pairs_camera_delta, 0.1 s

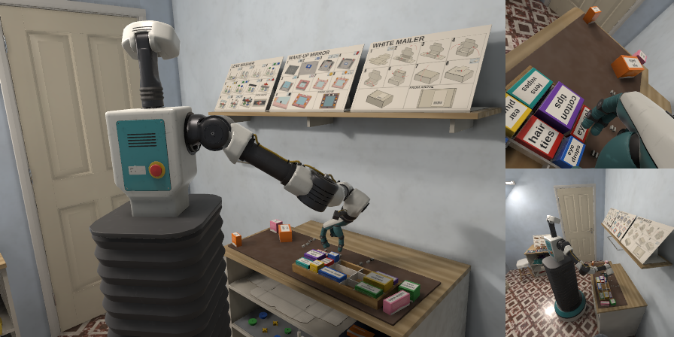R 312 302 1389, 8 98 19, -65 -9 75, 47, tips 15 16 125, 24 78 126, 7 77 126, -10 39 62, -21 39 56. Base. Camera 699, -6 -98 -21

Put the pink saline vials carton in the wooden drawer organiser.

position x=+0 y=-5 z=-1 rotation rx=+0.0 ry=+0.0 rz=+0.1 grip=-1 thumb thumb_x=+0 thumb_y=+1 thumb_z=-1 index index_x=+0 index_y=-1 index_z=-1 middle middle_x=+0 middle_y=+0 middle_z=+0 ring ring_x=+0 ring_y=+0 ring_z=+2 little little_x=+0 little_y=+0 little_z=+2 | base forward=+0 left=+0 turn_left=+0.0
